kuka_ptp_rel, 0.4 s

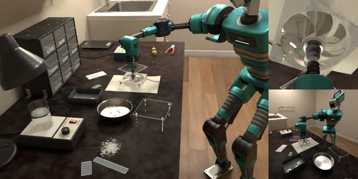R joints 99 65 -69 78 -99 88 115, 482 -370 29, 0 0 -100, 97 -24 0, 40. Torso joints 323. Camera 1144 659 625, -47 -74 -48, -82 56 -5

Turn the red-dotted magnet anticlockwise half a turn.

PTP_REL {A1 -0.45, A2 -0.31, A3 -0.19, A4 -0.64, A5 0.01, A6 -0.38, A7 -17.22}
